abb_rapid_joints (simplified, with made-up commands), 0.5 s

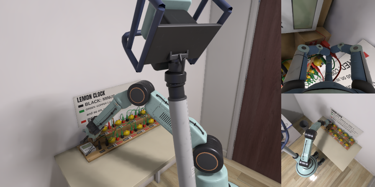R joints -27 37 89 -93 33 114, 661 209 81, 77 -17 -61, 61 -9 79, 5, tips 0 -4 124, 11 9 131, -11 9 131. Torso joints 195. Base. Camera -301 563 697, 72 -60 -34, -65 -76 -4
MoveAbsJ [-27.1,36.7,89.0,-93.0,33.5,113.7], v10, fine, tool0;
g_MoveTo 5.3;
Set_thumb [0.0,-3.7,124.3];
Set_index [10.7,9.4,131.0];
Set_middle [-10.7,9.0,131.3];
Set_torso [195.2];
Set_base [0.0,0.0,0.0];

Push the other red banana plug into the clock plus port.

MoveAbsJ [-27.1,36.9,88.8,-91.7,33.3,112.4], v20, fine, tool0;
g_MoveTo 0.0;
Set_thumb [0.0,-4.7,124.4];
Set_index [10.7,9.5,132.0];
Set_middle [-9.7,9.0,131.3];
